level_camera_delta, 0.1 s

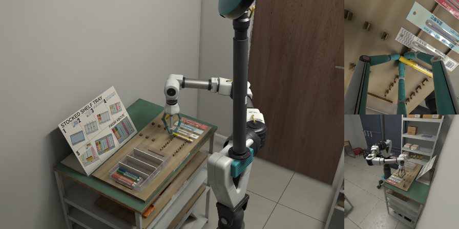R -7 1453 1836, 0 100 0, 85 0 -53, 12, tips 0 -11 199, 11 6 199, -12 6 199. Base. Camera 1491, 0 59 81, 100 0 0

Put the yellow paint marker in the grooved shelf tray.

R499489499500500500488t500505499i493496498m508495497 B500500500
